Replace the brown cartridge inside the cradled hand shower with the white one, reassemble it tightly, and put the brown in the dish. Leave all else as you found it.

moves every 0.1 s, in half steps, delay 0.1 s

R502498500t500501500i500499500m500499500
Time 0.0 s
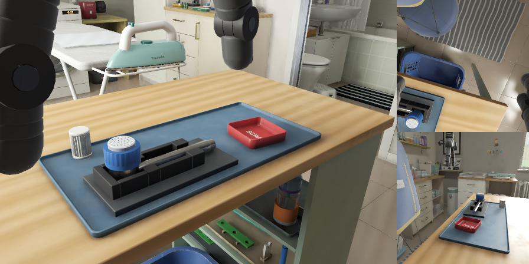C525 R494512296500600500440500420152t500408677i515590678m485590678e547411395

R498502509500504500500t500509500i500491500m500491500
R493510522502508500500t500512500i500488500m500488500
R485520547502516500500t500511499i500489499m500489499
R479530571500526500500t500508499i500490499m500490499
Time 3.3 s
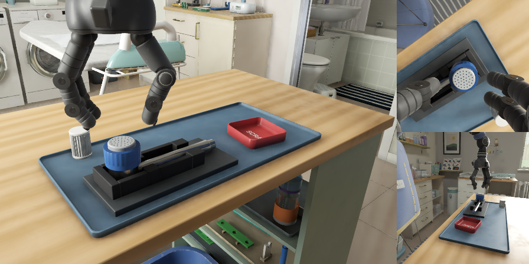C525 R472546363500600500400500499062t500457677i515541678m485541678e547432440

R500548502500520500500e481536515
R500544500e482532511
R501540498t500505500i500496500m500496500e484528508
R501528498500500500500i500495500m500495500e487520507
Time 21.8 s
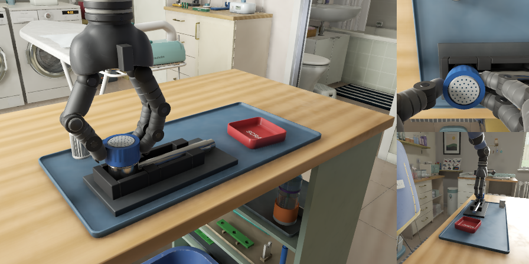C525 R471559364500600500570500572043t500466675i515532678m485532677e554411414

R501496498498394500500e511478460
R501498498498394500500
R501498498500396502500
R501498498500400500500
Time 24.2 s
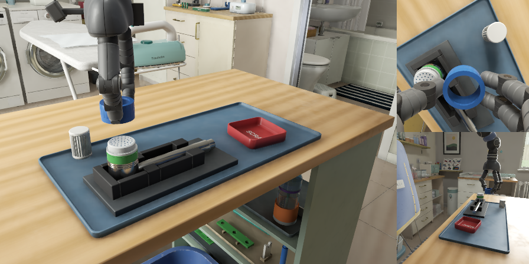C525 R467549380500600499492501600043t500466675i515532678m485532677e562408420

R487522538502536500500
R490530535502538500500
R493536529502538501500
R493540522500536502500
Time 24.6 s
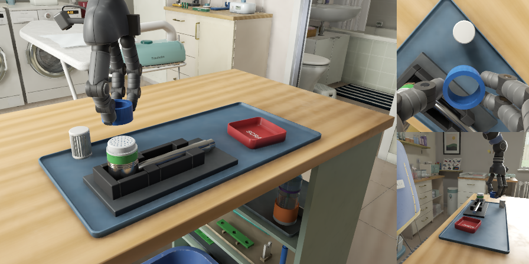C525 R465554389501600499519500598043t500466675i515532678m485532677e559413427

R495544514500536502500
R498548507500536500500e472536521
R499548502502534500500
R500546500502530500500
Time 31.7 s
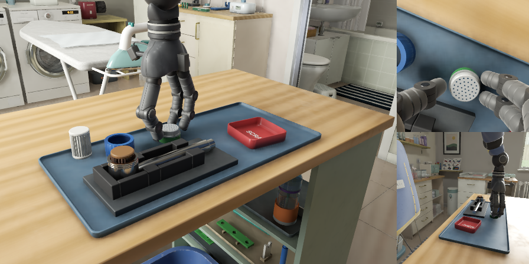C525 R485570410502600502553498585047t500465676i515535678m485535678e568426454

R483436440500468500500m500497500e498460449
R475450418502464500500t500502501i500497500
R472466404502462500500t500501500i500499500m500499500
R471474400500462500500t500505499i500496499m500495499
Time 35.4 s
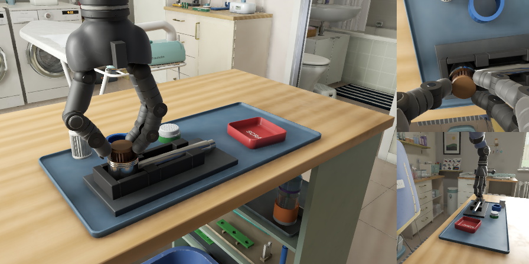C525 R471557364502600501592497540026t500474676i515523678m485523678e546426431

R500496498500520500500
hold
hold
R500494498502538500500t500511496i500492497m500491497
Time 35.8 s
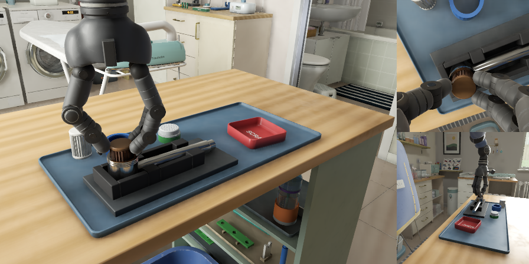C525 R471557364503600500597497524026t500474676i515523678m485523678e546429433

R500492498502578500500t500516494i500488496m500487496e495522522
R500490500500596500500e495528530
R502488500500598500500t500516494i500488496m500486495e496530532
R502488500500598500500e495530528
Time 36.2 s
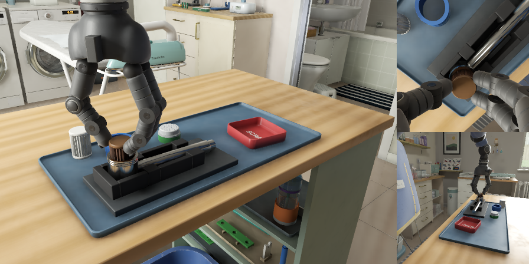C525 R471555364502600499592497462025t500475676i515522677m485523678e545434439

R501488498502600500500e494528526
R501486498502600500500e494528524
R501486498500600500500e494528524
R501488498500600500500e495526522
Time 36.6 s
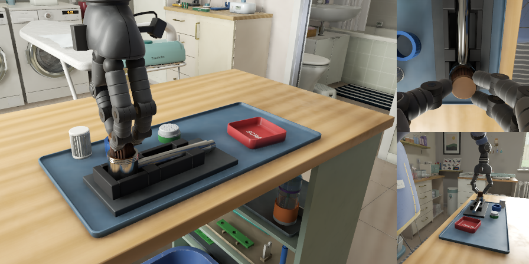C525 R472553364501600498551497414025t500475676i515522677m485523678e544438443

R501486498500600500500e494524518
R503486495500600500500e494524516
R501486496500598500500e493522514
R501484498500600500500e495520512
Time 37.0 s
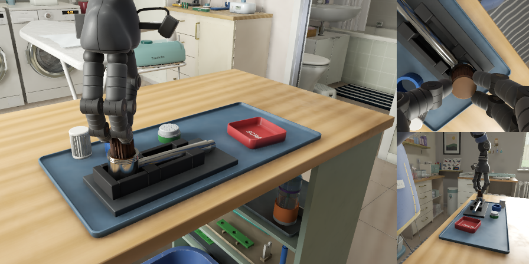C525 R472550364499600497471497404025t500475676i515522677m485523678e543443448

R501484498500600500500e498510507
R503484495500594500500e515468486
R502484493500584500500e524444471
R500488494500552500500e516464482
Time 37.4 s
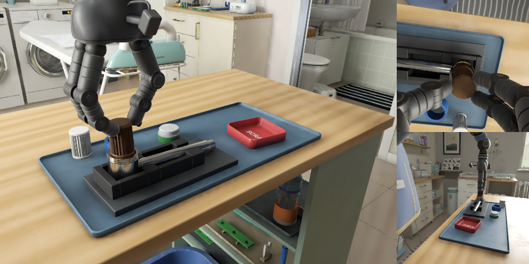C525 R472548364498600499421498438025t500475676i515522677m485523678e544442447

hold
hold
hold
R512490505500494500500
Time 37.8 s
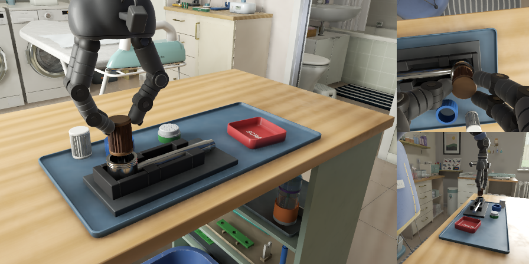C525 R472547364498600499413497451025t500475676i515522677m485523678e546437444

R526484514500488500500
R548490533500480500500
R564500548500472500500e557496554
R572508558500468500500e567498561
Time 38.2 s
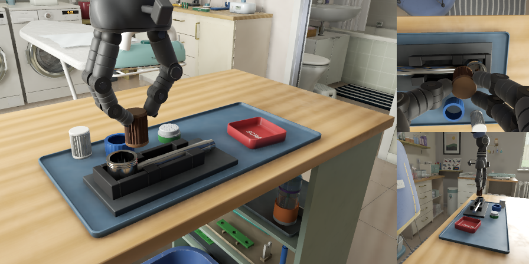C525 R481546371498600498421497439025t500475676i515522677m485523678e555435452

R577510561500466500500e571502562
R579512561502464500500e571506562
R579512561501464498500e573508560
R577512559500466498500e577510559
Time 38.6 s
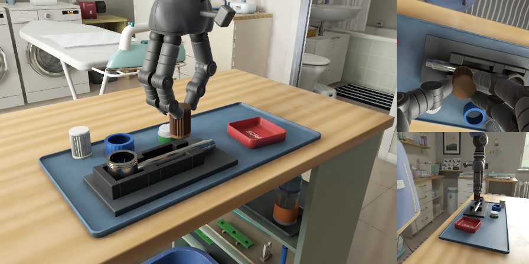C525 R495548383497600498437497423025t500475676i515522677m485523678e567435462

R577512559500466498500e580510556
R579510561502464500500
R579510561502464500500
R577512561501466498500e587520550
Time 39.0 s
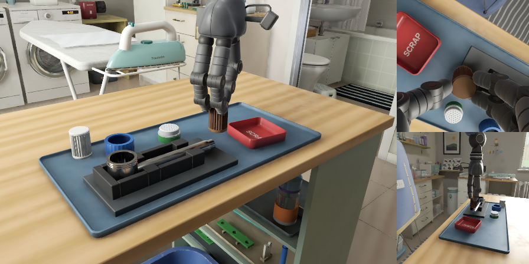C525 R514552398498600497462497408025t500475676i515522677m485523678e589438477

R577512559501466498500e587520544
R571510552501468498500e582520539
R561508545500474498500e574520533
R543504532501480498500
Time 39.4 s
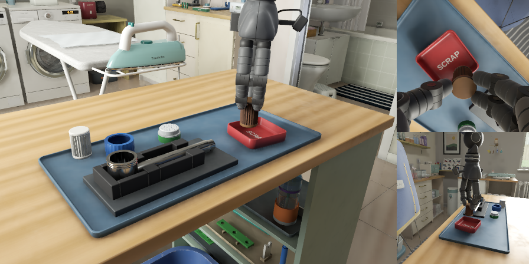C525 R529554410499600497484496401025t500475676i515522677m485523678e607442486

R528502522502488500500
R512500507502494500500
hold
hold
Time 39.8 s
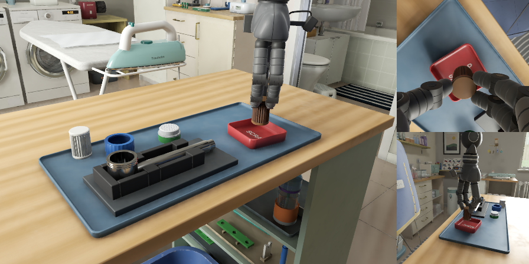C525 R533555413499600497490497401025t500475676i515522677m485523678e612443488

hold
R501510498
R501522498
R501530498
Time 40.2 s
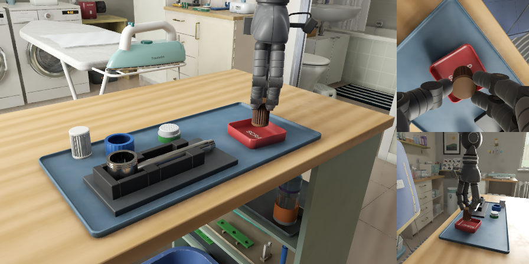C525 R533557413500600497490497401025t500475676i515522677m485523678e611444488

R500530498
R501524496
R501514496
hold
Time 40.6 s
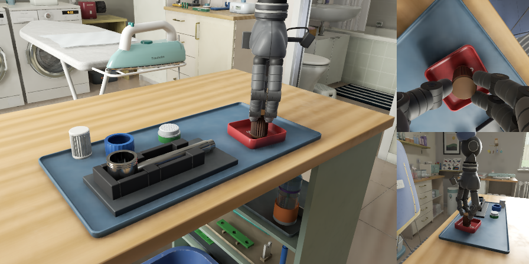C525 R533563413500600497490497401025t500475676i515522677m485523678e608448490

hold
R500498498i500489497m500485495
hold
Rt500512496i500492498m500489496
R501496498t500504499i500497499m500496499
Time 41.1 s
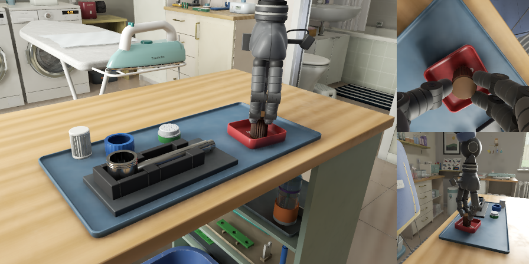C525 R533563413499600497490497401025t500475676i515522678m485523678e608448490

Rt500499500i500501500m500501500
R500494498t500498500i500502500m500502500
R500492498t500497500i500503500m500503500e508496498
R499480496t500496500i500504500m500504500e512490497
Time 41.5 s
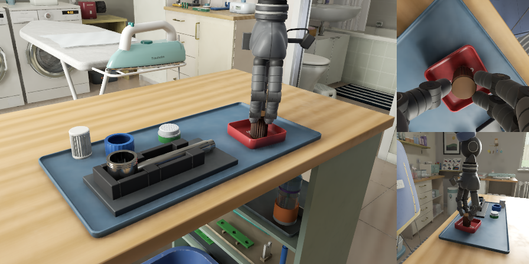C525 R533563413499600497490497401030t500472676i515525678m485525678e608447489

R495470495500498500500t500495500i500507500m500507500e513486495
R471470491500490500500t500497500
R444478483500482500500t500498500m500503500
R418486475500476498500m500501500
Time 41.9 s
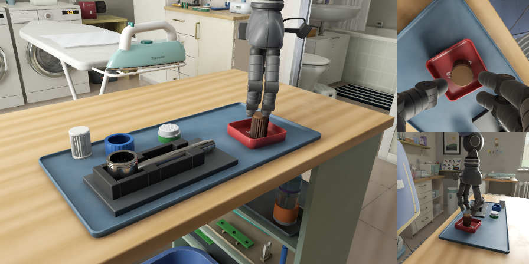C525 R527557412500600497497497400041t500468676i515531678m485531678e605444486

R402492473500472500500e413490466
R394496471500472502500e410490461
R396496471500472502500e413492458
R396498471500470502500
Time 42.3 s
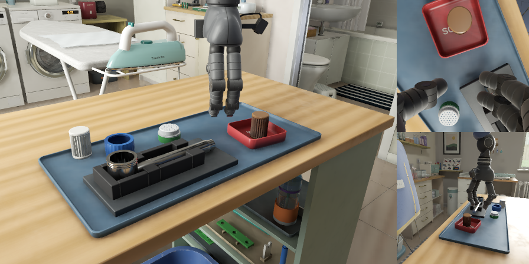C525 R505556406501600497517497402042t500467676i515532678m485531678e585441477

R396498471500470502500
R396498471500470502500
R396498471500470502500e422496445
R394498471501470504500e424496443
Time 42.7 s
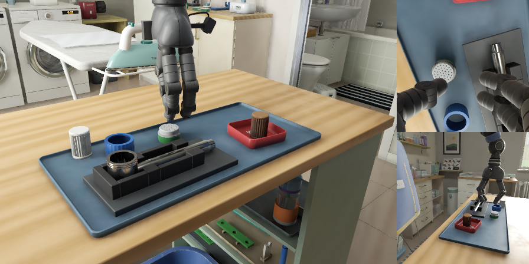C525 R483557401502600497539496408042t500467676i515532678m485531678e566440466

R394498471501470504500e425500440
R396498472500470502500e427502438
R396498472500470502500e428504436
R402496473500472502500e434504436
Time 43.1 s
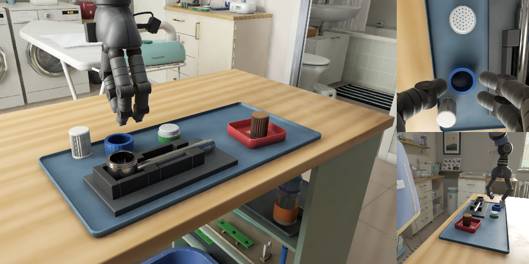C525 R460557395503600497558496419042t500467676i515532678m485531678e550440452

R416498476501476504500e442506440
R438498483501482504500
R460496489501490504500
R482496494500496502500
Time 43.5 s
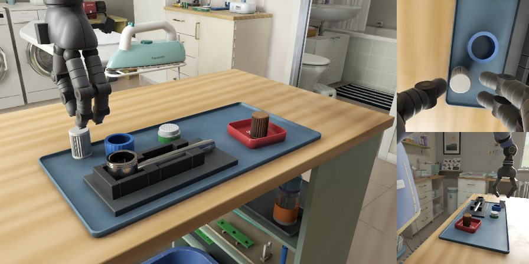C525 R446557391502600498569497427042t500467676i515532678m485531678e541440441

R495498497
hold
hold
R501510498
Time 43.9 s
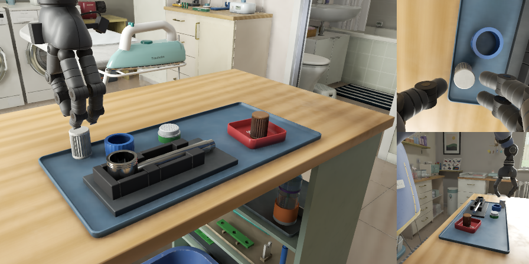C525 R446557391502600498569497428042t500467676i515532678m485531678e540440441

R503522497
R503532497
R501534498t500503500i500496500m500496500
R501526498t500504500i500495500m500495500
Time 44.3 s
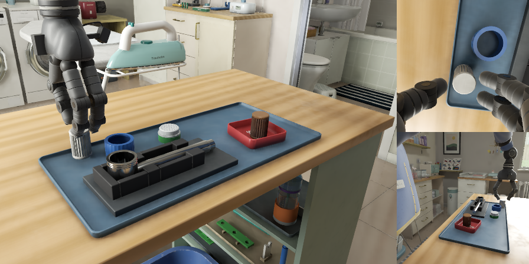C525 R446562391502600498569497428042t500467676i515532678m485531678e539443442

R501512498t500504500
R501502498500496500500t500504500i500495500m500495500
R501500498500494500500t500504500i500495500m500495500
Rt500504500i500495500m500495500
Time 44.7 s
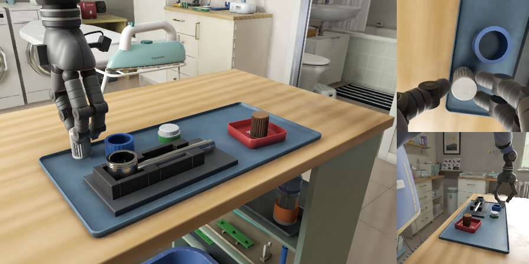C525 R446565391502600498571497429029t500473676i515525678m485525678e538445443

Rt500499500i500495500m500501500
Rt500504499i500497499m500497499
Rt500513496i500491497m500490497
R501496496500498500500t500515495
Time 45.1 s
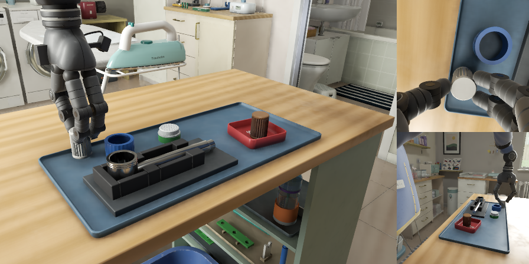C525 R446565391502600498571497430027t500474676i515523678m485523678e538445443

R502484493500496500500t500514495i500490497m500489497
R506470490500492500500t500515495i500489496m500489496
R520458474500482502500t500515495i500487496m500487496e515468484
R534454454500470500500t500516495
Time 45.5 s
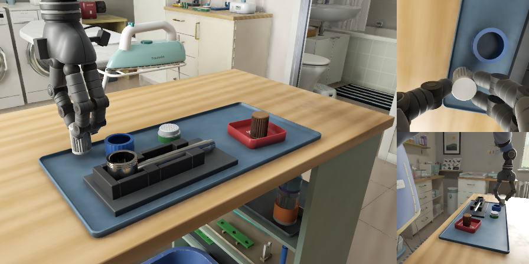C525 R448560389502600498576497435025t500475676i515523678m485523678e540441441

R543454442500464500500t500516494
R545460441500464500500
R547464441500464500500t500518493i500486495m500486495
R546464439500464498500t500520492i500484494m500484494
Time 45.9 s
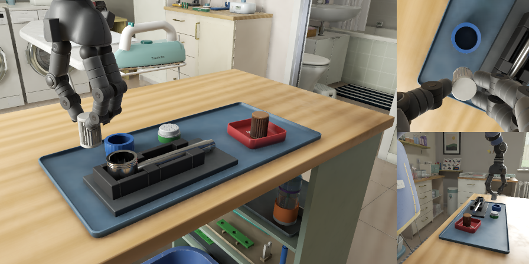C525 R457552377501600499590498457025t500475676i515523678m485523678e545432437

R546462437500464498500t500521492i500483494m500483494e515462471
R546466437500464498500t500522491
R545476441500466500500
R541488449500468500500
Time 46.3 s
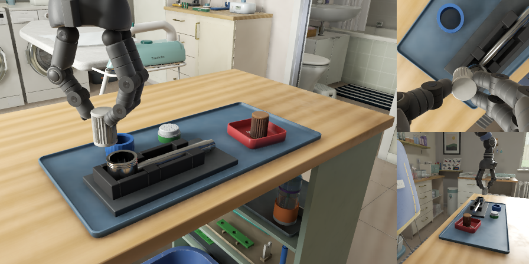C525 R467545364502600500598498483024t500475676i515522678m485523678e549425432

R528504464500476498500
R515516478500484498500
R505514488
hold
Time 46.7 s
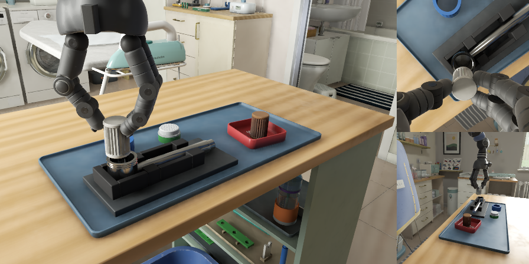C525 R471547359502600500600498495024t500475676i515522678m485523678e548424430

hold
hold
R499504513
R498510525
